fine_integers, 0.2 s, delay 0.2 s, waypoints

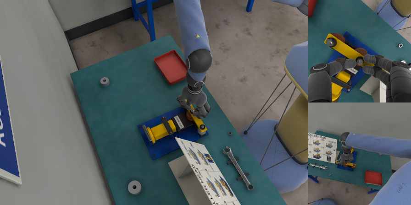R 622 -155 118, 0 0 -100, -58 81 0, 17, tips 0 -21 159, 15 19 160, -15 19 160. Base. Camera 909 352 1182, -11 -50 -86, -93 35 -8
62164,-15483,11805,-9565,29898,65,1732,0,-2062,15890,1517,1911,16004,-1517,1928,16013,0,0,0

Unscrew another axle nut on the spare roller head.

62142,-15501,11754,2403,31291,78,1745,0,-2089,15890,1517,1970,16015,-1517,1912,16015,0,6,8
